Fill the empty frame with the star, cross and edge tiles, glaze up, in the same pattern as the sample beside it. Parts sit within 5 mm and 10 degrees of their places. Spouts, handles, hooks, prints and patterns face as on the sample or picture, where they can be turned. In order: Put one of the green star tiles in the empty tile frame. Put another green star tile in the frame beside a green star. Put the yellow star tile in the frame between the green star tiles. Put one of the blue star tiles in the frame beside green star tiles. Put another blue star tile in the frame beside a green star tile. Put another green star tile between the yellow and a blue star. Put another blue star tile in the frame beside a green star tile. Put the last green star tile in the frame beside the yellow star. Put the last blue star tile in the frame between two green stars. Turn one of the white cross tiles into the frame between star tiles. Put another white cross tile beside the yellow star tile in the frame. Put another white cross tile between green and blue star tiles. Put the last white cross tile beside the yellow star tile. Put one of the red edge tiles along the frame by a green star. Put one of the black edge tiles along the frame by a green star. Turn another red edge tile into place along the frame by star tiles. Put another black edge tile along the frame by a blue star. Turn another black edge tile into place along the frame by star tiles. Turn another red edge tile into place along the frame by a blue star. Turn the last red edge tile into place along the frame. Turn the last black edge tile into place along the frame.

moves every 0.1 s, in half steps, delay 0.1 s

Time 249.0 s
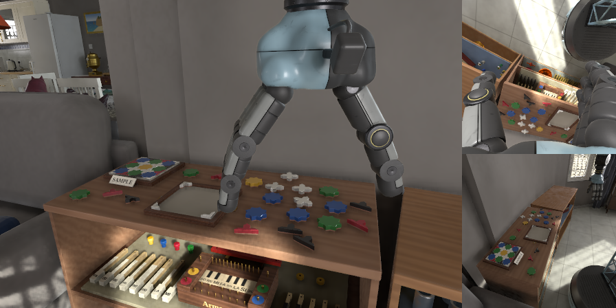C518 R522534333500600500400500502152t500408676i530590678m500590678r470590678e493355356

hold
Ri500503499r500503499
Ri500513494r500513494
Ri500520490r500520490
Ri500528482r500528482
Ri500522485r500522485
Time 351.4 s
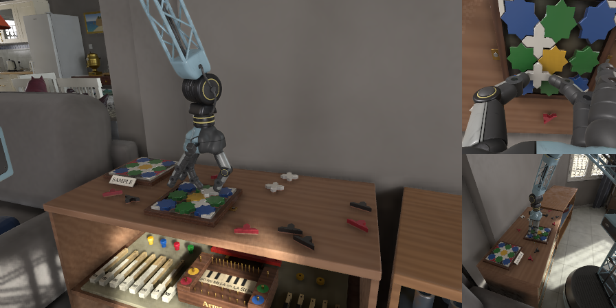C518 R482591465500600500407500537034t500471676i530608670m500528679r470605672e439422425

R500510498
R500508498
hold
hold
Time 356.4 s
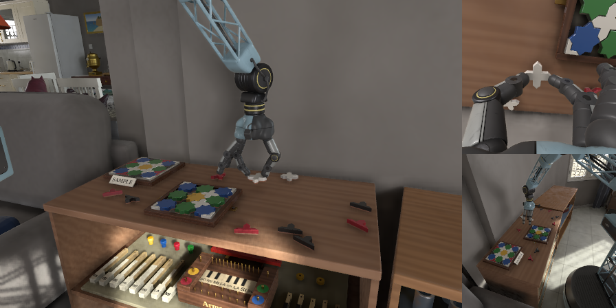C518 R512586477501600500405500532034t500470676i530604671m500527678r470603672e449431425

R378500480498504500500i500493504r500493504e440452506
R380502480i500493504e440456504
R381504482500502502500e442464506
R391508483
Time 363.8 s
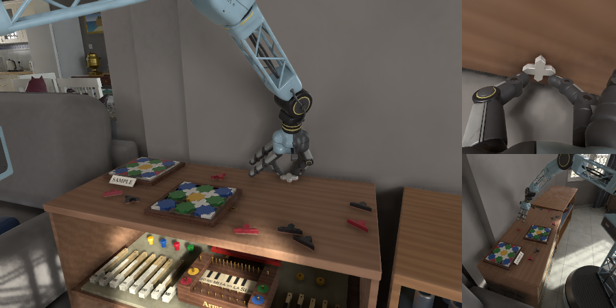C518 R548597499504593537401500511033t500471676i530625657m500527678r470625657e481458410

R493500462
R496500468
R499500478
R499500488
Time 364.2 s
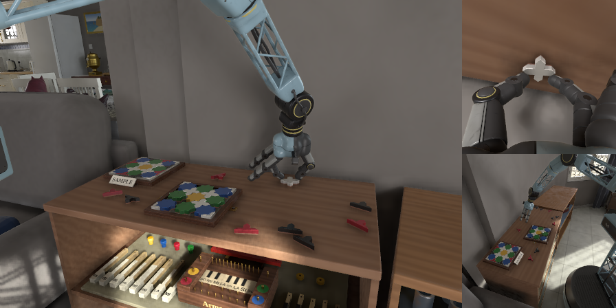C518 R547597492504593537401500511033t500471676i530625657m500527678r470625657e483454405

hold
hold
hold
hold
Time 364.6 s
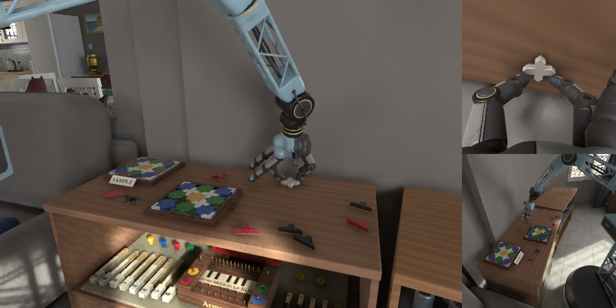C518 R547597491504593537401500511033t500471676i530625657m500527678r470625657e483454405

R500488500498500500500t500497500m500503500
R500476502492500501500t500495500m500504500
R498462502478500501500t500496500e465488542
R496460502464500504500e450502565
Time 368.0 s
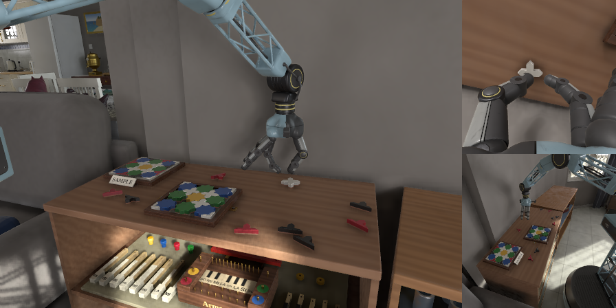C518 R541588486501600500401501515015t500479676i530624657m500518678r470624657e468454423

Rm500495500
Rt500505500m500495500
R502500500t500505500m500495500
R508498501t500505500m500495500
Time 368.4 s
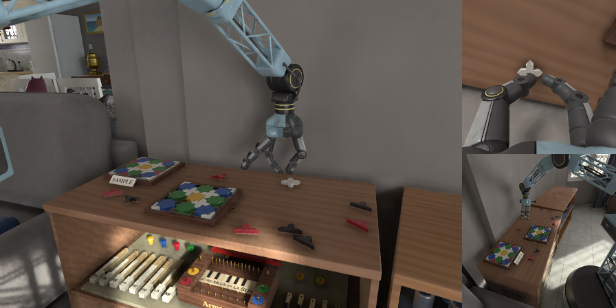C518 R541588486501600500401501515003t500485676i530624657m500512678r470625657e468454423

R516498505t500497500m500504500
R522494507t500492500m500508500
R520492505500498502500t500489500m500512500
R512494503t500488500m500512500
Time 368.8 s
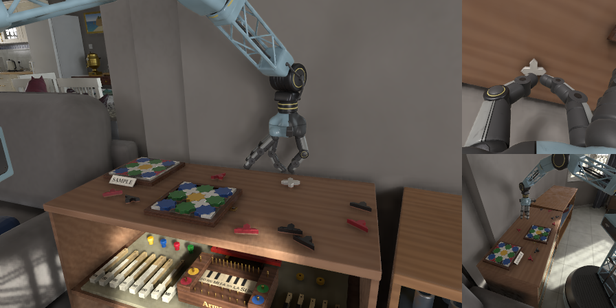C518 R545587487501600500401501515009t500483676i530624657m500515678r470625657e470457423

Rt500488500m500512500
Rt500489500m500511500
hold
hold
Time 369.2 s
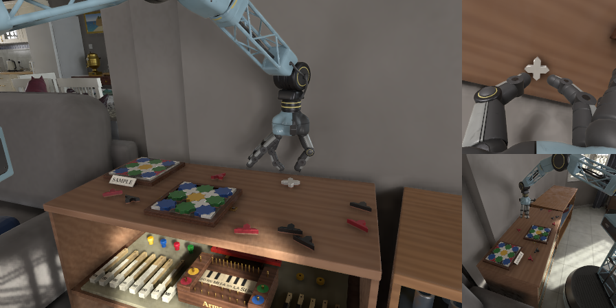C518 R546587488500600500401500514035t500470676i530624657m500529678r470625657e470458423

R500512500
R500524500
R500534500
R502534500
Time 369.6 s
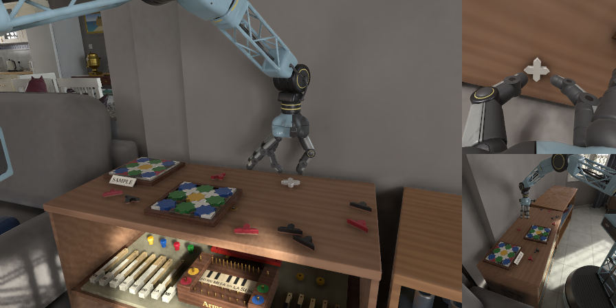C518 R546590488500600500401500514041t500467676i530624657m500531678r470625657e471461423

R500528500
R500520500t500502500m500498500
R500510500t500505500m500495500
R500506500
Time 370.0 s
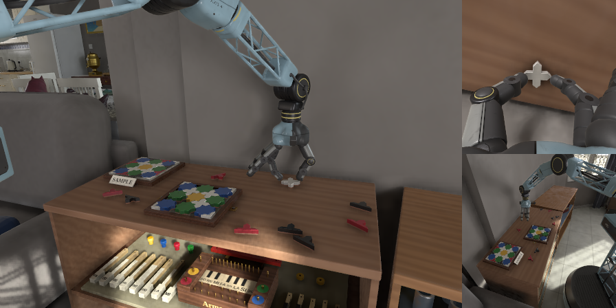C518 R546595488500600500401500514040t500468676i530624657m500530678r470625657e472464424

Rt500505500m500495500
Rt500501500m500499500
Rt500503499i500499501m500495498r500499501
Rt500506498i500494505m500490497r500493506
R500500500t500509497i500493506m500486495
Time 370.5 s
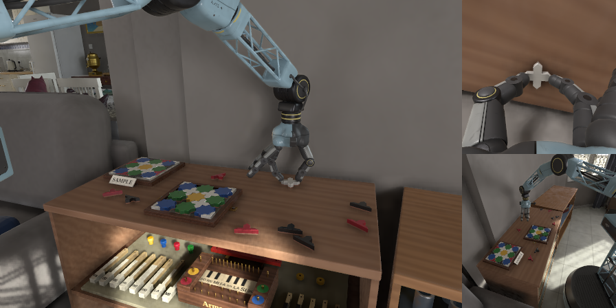C518 R546595488500600500401500514034t500470676i530623658m500528678r470623658e472464424

R500490500i500493506m500486496r500492506
R498478498i500492506r500492506
R486462495i500492506r500492506
R469456488500502500500i500492506r500492505
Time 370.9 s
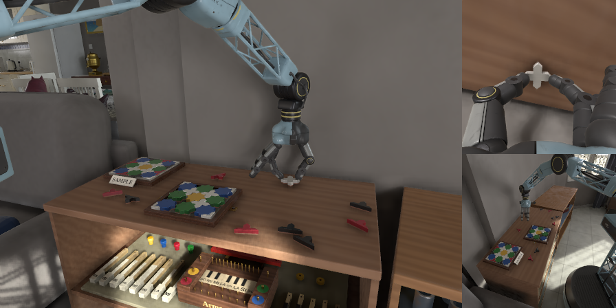C518 R544590487500600500401500514034t500470676i530613667m500528678r470612667e471461423

R445462480500504500500i500492505r500492505
R422474471500506500500i500492505r500492505
R401486462500508500500r500492505
R391494457498508500500i500494503r500492505e444418502
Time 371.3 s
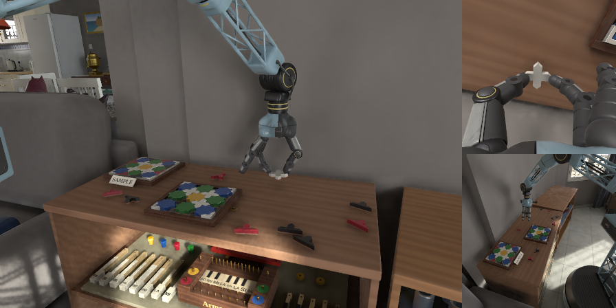C518 R530586482501600501402501518034t500470676i530605672m500528678r470604672e463443421

R387498455498508500500e442426502
R387500457498510502500e444434500
R387500457498510502500i500495502r500498501e448440497
R389498457498508502500e448444497
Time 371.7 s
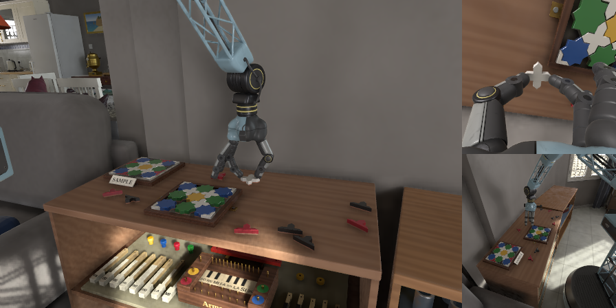C518 R507586473501600500403501525034t500470676i530600674m500528678r470598675e451428421

R387498457500508502500i500495502e446448496
R387500455500508502500e446452496
R387502455498510502500e448458497
R389504457498508500500
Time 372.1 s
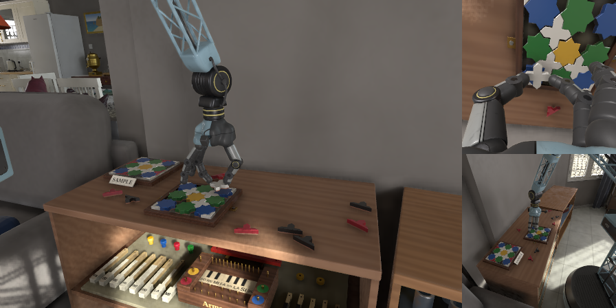C518 R483586464501600501405500531034t500470676i530595676m500528678r470598676e440418420

R397508461498508500500
R412508466498506502500
R436510474498506502500
R457508483
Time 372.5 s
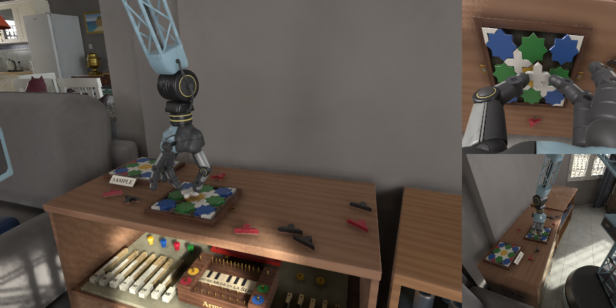C518 R465588457501600500407501536034t500470676i530595676m500528678r470598676e432413421

R477504491
R492502499500500502500
hold
R502500500
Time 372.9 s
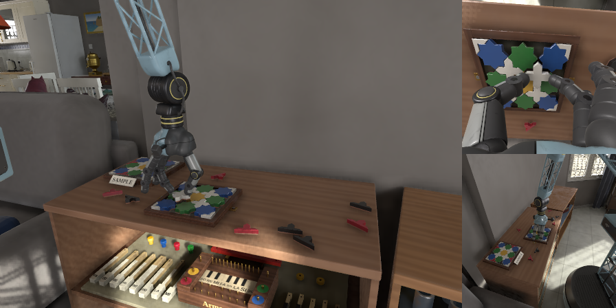C518 R462589456500600500407500536034t500470676i530595676m500528678r470598676e431413421

hold
R500502500
R500508500
R500510500
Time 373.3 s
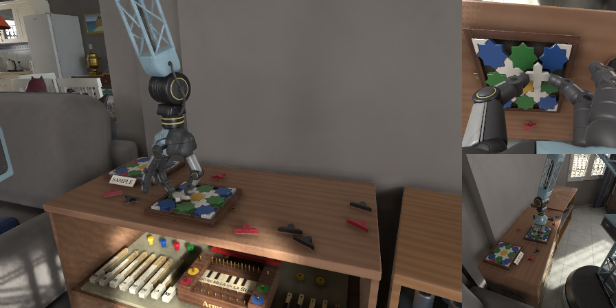C518 R462589456500600500407500536034t500470676i530595676m500528678r470598676e432414421

R500510500
R500510500
R500510500
R500510500
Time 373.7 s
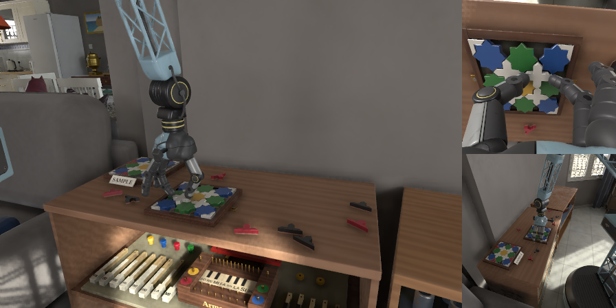C518 R462592456500600500407500536034t500470676i530595676m500528678r470598676e433415422

R500508500
hold
hold
R500500498
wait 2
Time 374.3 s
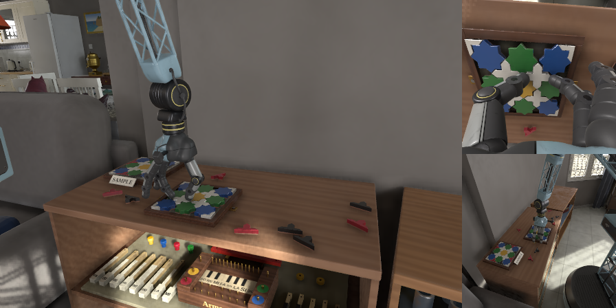C518 R462593456500600500407500536034t500471676i530595676m500528678r470598676e433416423

hold
hold
R500502500
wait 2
R500500500t500508498i500502499m500487496r500502499
R500498498t500504499i500514493m500493498r500513493
Rt500499500i500517491m500500499r500516490
R500496500t500497500i500522487m500502500r500522484
R500492502i500516489
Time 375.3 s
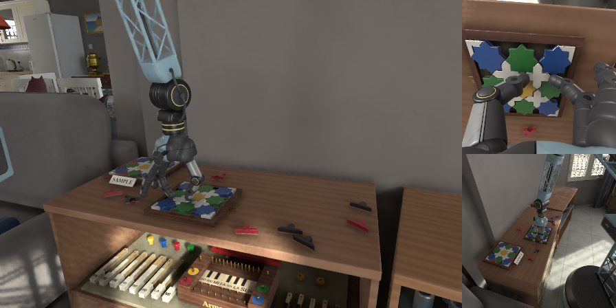C518 R462593455500600500407500536035t500470676i530608669m500528678r470611669e433416423

R502486500500502500500i500513489r500514489
R513476489500510500500
R529468478500524500500t500502500m500498500
R553470460500542500500t500506500m500495500e505480478
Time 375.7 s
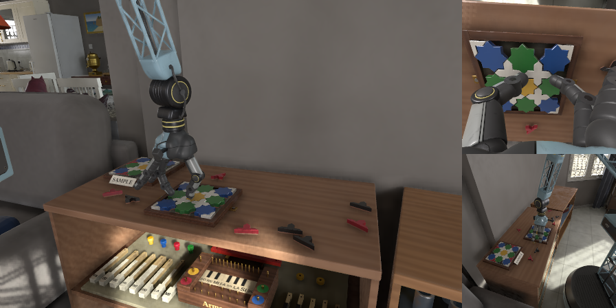C518 R464589454500600500409500541039t500468676i530620661m500530678r470621660e433412420

R575478445500560500500t500509500m500491500
R592486434500576500500t500511500m500489500
R603492425500584500500t500502499m500497499
R609498421500586500500t500506498i500503497m500492497r500499501
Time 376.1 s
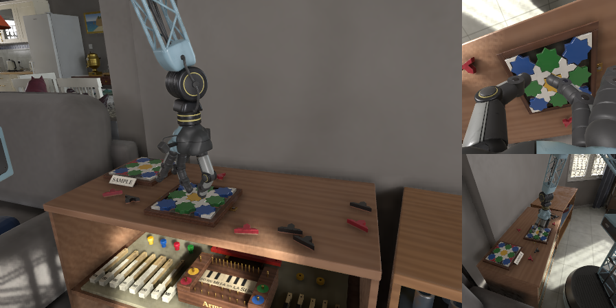C518 R480585442500600500437500577021t500476676i530619662m500521678r470623659e439411415

R609502423500586500500t500502500i500506495m500498500r500502498
R599506427500580500500t500504501m500497501e540522493
R586510436500570500500
R561510454500552500500t500502499i500502498m500497499r500502498
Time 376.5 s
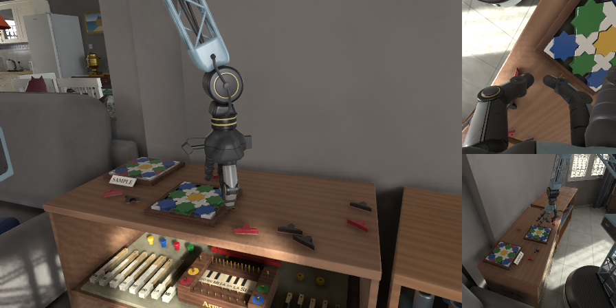C518 R501585427500600500491500600015t500479676i530623659m500518678r470622659e448415412

R542508469500534498500t500501500i500501499m500499500
R519504485498516498500t500501500r500503497
hold
Rr500504496
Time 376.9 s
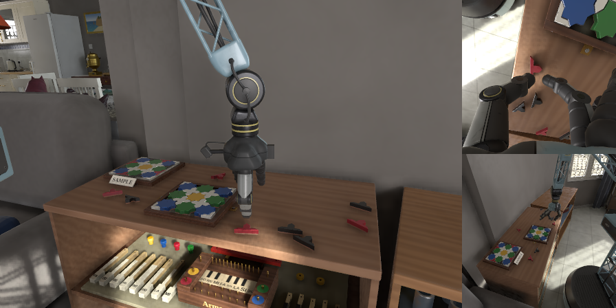C518 R508587421500600500513500599012t500481676i530624657m500516678r470622660e450418412

hold
R498502500
R498512500500498500500r500504496
R496522498
